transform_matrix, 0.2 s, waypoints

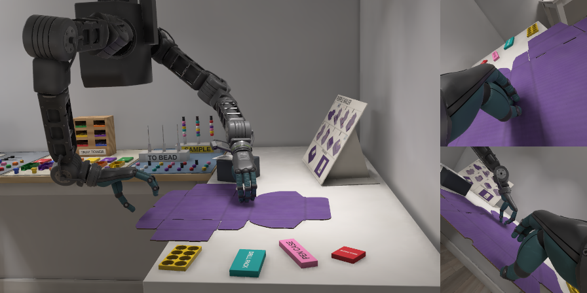R 157 -388 51, 51 16 -84, 80 27 54, 63, tips 15 8 124, 21 86 125, 4 86 125, -12 86 122. L 423 -277 22, 4 -16 -99, -24 96 -17, 10, tips 15 -34 124, 21 -59 126, 4 -60 125, -12 -60 122. Base. Camera 565 -1689 422, -14 98 -17, 99 13 -5
right matrix: -0.313 0.799 0.513 0.157 0.950 0.266 0.165 -0.388 -0.005 0.539 -0.842 0.051; gripper: 0.063; thumb: 0.015 0.008 0.124; index: 0.021 0.086 0.125; middle: 0.004 0.086 0.125; ring: -0.012 0.086 0.122
left matrix: -0.971 -0.237 0.042 0.423 -0.240 0.957 -0.165 -0.277 -0.001 -0.170 -0.985 0.022; gripper: 0.010; thumb: 0.015 -0.034 0.124; index: 0.021 -0.059 0.126; middle: 0.004 -0.060 0.125; ring: -0.012 -0.060 0.122
base: 0.000 0.000 0.000

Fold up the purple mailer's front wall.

right matrix: -0.318 0.799 0.510 0.155 0.948 0.270 0.169 -0.387 -0.003 0.537 -0.844 0.051; index: 0.021 0.085 0.125; ring: -0.012 0.087 0.122
left matrix: -0.972 -0.233 0.037 0.422 -0.236 0.958 -0.164 -0.279 0.002 -0.169 -0.986 0.011; thumb: 0.015 -0.035 0.124; middle: 0.004 -0.059 0.126; ring: -0.013 -0.060 0.122
